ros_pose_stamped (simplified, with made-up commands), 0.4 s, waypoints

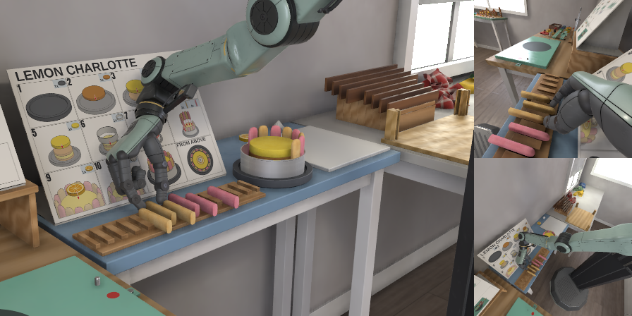R 449 -344 34, -22 41 -89, 91 42 -4, 13, tips 19 34 149, 20 78 150, 8 53 90, -13 49 79. Base. Camera 590 749 486, -26 -91 -32, -96 27 2
pose: {position: {x: 0.4494, y: -0.3440, z: 0.0340}, orientation: {x: -0.525, y: -0.817, z: -0.114, w: 0.211}}
gripper: {position: 0.0128}
thumb: {thumb_x: 0.0191, thumb_y: 0.0336, thumb_z: 0.1490}
index: {index_x: 0.0204, index_y: 0.0783, index_z: 0.1500}
middle: {middle_x: 0.0076, middle_y: 0.0526, middle_z: 0.0900}
ring: {ring_x: -0.0135, ring_y: 0.0488, ring_z: 0.0794}
base: {forward: 0.0000, left: 0.0000, turn_left: 0.000}

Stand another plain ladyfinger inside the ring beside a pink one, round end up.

pose: {position: {x: 0.4537, y: -0.3422, z: 0.0338}, orientation: {x: -0.525, y: -0.817, z: -0.114, w: 0.211}}
thumb: {thumb_x: 0.0192, thumb_y: 0.0345, thumb_z: 0.1490}
index: {index_x: 0.0199, index_y: 0.0787, index_z: 0.1500}
middle: {middle_x: 0.0074, middle_y: 0.0525, middle_z: 0.0900}
ring: {ring_x: -0.0135, ring_y: 0.0492, ring_z: 0.0788}
base: {forward: 0.0002, left: 0.0000, turn_left: 0.000}
